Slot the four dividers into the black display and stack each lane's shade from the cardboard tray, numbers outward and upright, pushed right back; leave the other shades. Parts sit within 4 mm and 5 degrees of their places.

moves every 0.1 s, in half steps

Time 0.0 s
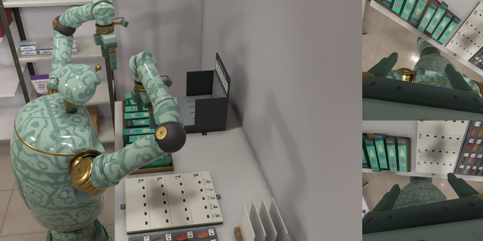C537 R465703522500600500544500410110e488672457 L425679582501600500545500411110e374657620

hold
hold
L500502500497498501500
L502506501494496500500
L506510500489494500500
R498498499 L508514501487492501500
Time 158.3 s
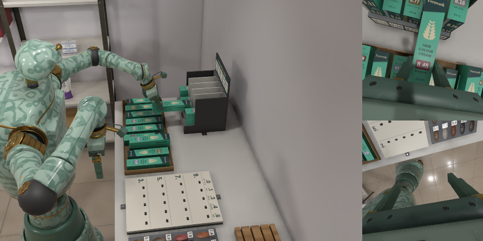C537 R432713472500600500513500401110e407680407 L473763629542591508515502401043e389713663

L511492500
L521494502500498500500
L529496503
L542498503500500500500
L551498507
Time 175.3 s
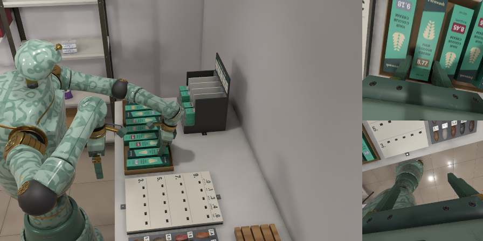C537 R432713471500600500513500401110e407680407 L472784569470595496485499599050e428728609

L500526500
L500514500
L500504500500500500460
L500500500500500500460
L498500499500500500460
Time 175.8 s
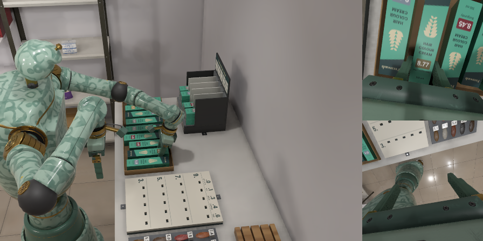C537 R432713471500600500513500401110e407680407 L472788569470595496485499599044e427729608

L498500499500500500490
L498500499500500500490
L498500499500500500490
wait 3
L499482502e503484510
L499460502
L499440502
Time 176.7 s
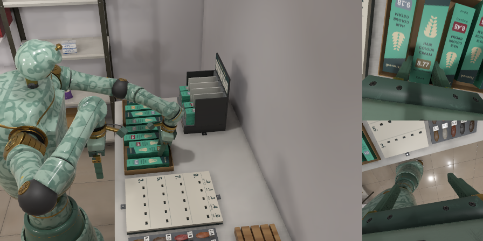C537 R432713471500600500513500401110e407680407 L472782569470595496485499599043e428726610

L497430503500496500500
L495444513500480500500
L492468527499462502500
L489482545499438502500
L487486561499418502500
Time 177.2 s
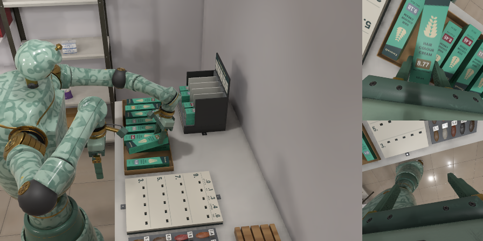C537 R432713471500600500513500401110e407680407 L470771576475596486450500586043e426720622

L483486571499404502500
L484486573499400504500
L485488576497400503500
L485488576499400502500
L485488578499400502500
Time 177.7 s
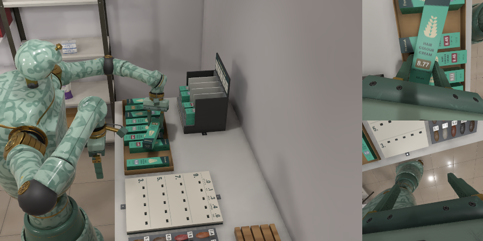C537 R432713472500600500513500401110e407681407 L466768597498595470400500508043e408718649

L487486578499400502500
L488486581500400500500
L485488582500402500500
L484488584499400502500
L484488584499402502500
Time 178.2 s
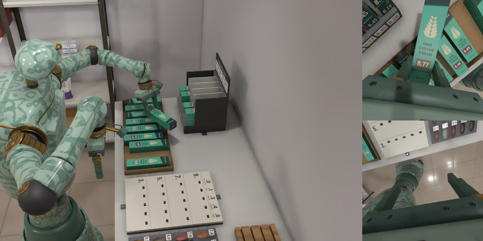C537 R432713472500600500513500401110e407680407 L462765620524595482437501422043e388712664

L484488586499400502500
L481488581501404503500
L488490570502418501500
L500492556500436500500
L526496538500460500500
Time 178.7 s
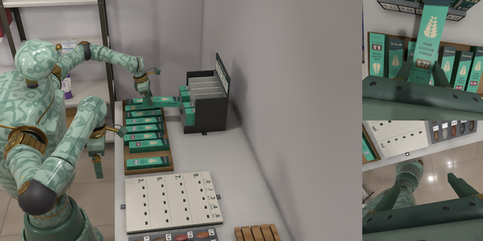C537 R432713472500600500513500401110e407680407 L459762638530595502505501400043e378708668

L549500523500480500500
L549502511500492500500
L538502506
L520498504
hold
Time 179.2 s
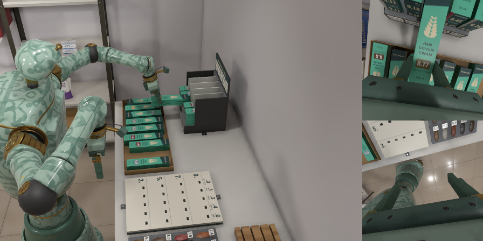C537 R432713472500600500513500401110e407680407 L470763642529595505515501401043e387710665

hold
hold
L507498498501500498500
L517496500
L529496503
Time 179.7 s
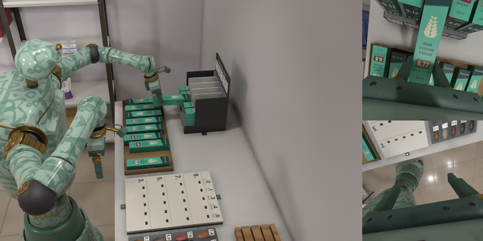C537 R432713472500600500513500401110e407680407 L472763642530595506515501401043e388710664

L542498503
L557498507
L567498509
L565504508
L557512507
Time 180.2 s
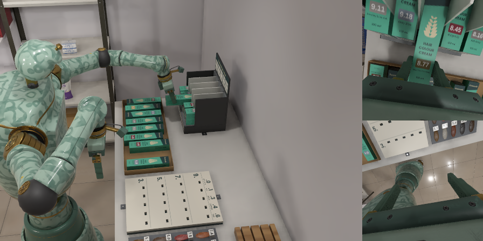C537 R432713472500600500513500401110e407680407 L489764644529595505514501401043e401712656

L536516506
L516518502
L506512502
L500502500501498498500e502494501
hold
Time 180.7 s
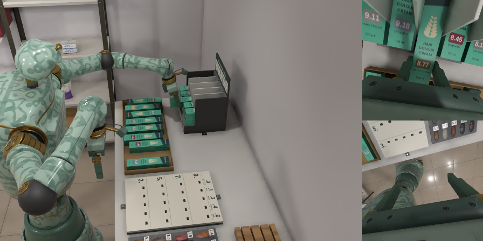C537 R432713472500600500513500401110e407680407 L493767645530595506515502401043e405713653

hold
L499500502500500500510
hold
hold
hold
L496500499
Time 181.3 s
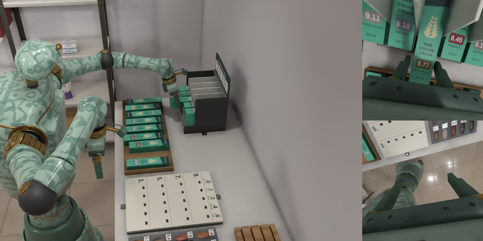C537 R432713471500600500513500401110e407680407 L493767645530595506515502401053e405713653

L482500497
L465500497
L445500493501500496500
L430502492502500488500
L437506491502500477500
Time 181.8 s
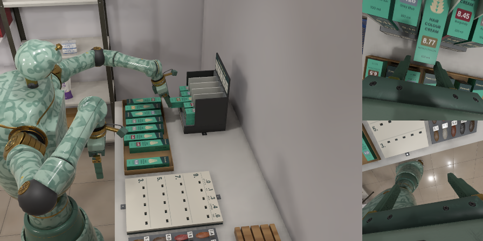C537 R432713472500600500513500401110e407680407 L480768643537593508516502401053e394713661

L452508486503502471500
L479504472502502479500
L502502462500500489500
L526502472
L543500489
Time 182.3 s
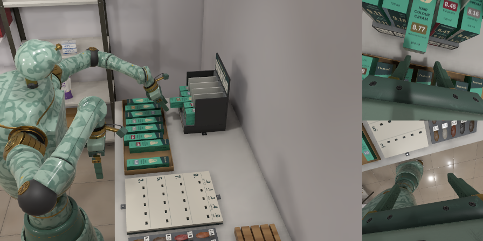C537 R432713471500600500513500401110e407680407 L479769636549587509515501401053e387715664

L555498502
L560498506
L560498506
L554498506
L540496507
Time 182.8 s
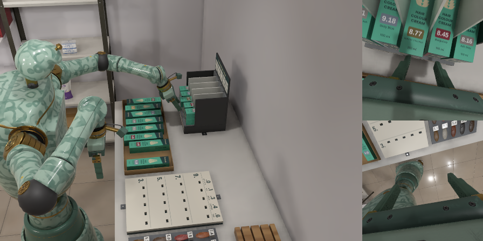C537 R432713471500600500513500401110e407680407 L495769638549587509515501401053e399717657

L526496506
L512498502
hold
hold
hold
L487494499
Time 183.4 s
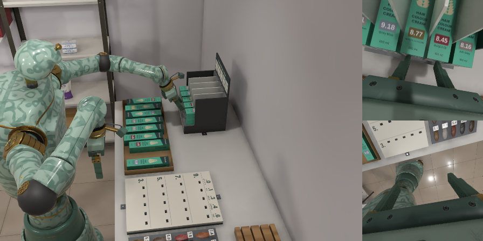C537 R431713472500600500513500401110e407680407 L497769638549587509515501401053e402717655

L469488492
L449488476e469486524
L440490455
L441498425501500503500
L446508402500502506500
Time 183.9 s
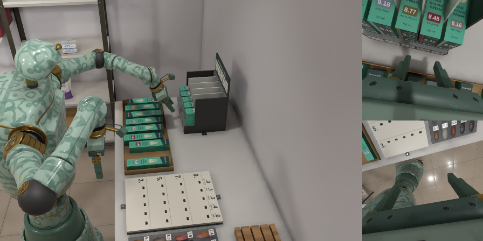C537 R431713472500600500513500401110e407680407 L484766628549587509515502401053e396715659

L445512382
L442512374500500504500
L440512374500500504500
L441510372500500506500
L439512371
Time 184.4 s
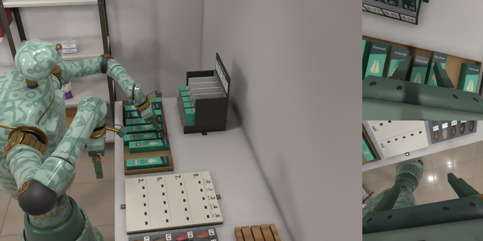C537 R432713472500600500513500401110e407680407 L469769594546588508515502401053e406718651

L441512372500500504500
L442512374500500504500
L441510376500500504500
L450508392
L459506411499500502500
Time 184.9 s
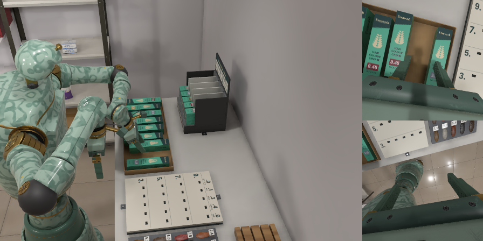C537 R432713471500600500513500401110e407680407 L454773560543590509515502401053e424720627

L469504436
L479504460499502502500
L490502481
L497500497499500502500
hold
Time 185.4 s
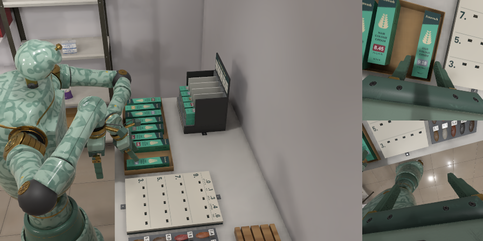C537 R432713471500600500513500401110e407680407 L449774550542590508515502401053e428719617

hold
L501520496496500499500
L503540493
L501544496496502499500
L501540498498502499500
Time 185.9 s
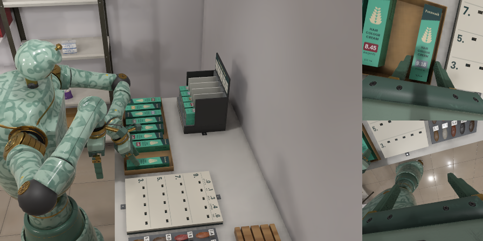C537 R432713471500600500513500401110e407680407 L450781550543590506514500401053e426725618

L500522500
L497506501500500500493
L499500504500502500500
L499500504500504500500
hold
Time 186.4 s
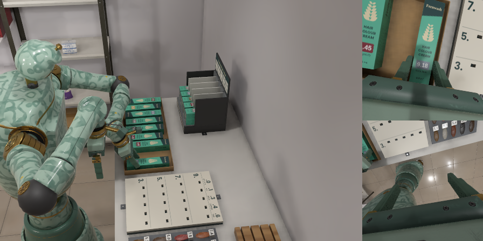C537 R432713471500600500513500401110e407680407 L450784550543590505513500401047e425728618

L499500502
L499510502
L499518502
L498514499
L498504499500500500460
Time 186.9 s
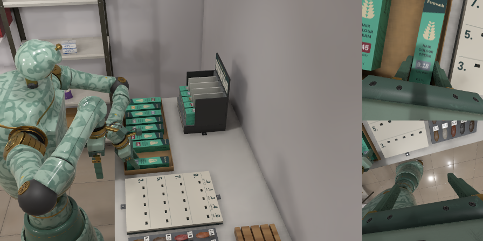C537 R432713472500600500513500401110e407680407 L450787550543590505513500401046e424729619

L500500500500500500460
L502500501498500499460
L502502501498500499490
L500502500500500500490
L500502500500500500490
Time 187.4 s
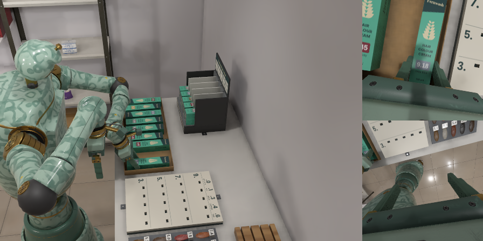C537 R431713471500600500513500401110e407680407 L450787550543590505513499401043e424730619

L500502500500500500500
hold
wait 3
L500482500
L499462502
L500442506
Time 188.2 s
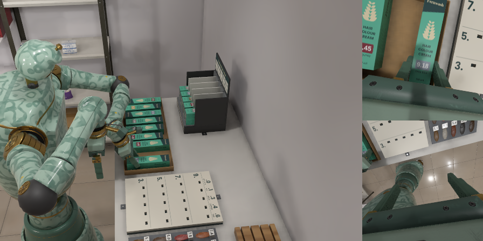C537 R432713471500600500513500401110e407680407 L450783550542590505513499401043e425727619

L499434513
L499448536
L501466565
L502472595
L502474617502498501500
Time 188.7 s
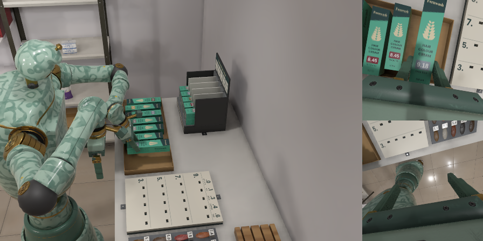C537 R432713471500600500513500401110e407681407 L450771561543590504512499401043e421718634

L503474626
L503474630
L500474631
L501474629
L503474630
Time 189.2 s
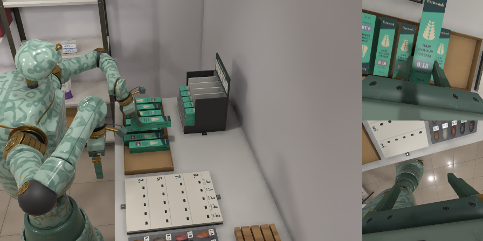C537 R432713472500600500513500401110e407681407 L450763600542591505513500401043e394712661

L503474630
L503472630500496500500
L504472628503496499500
L503474626
L504476615
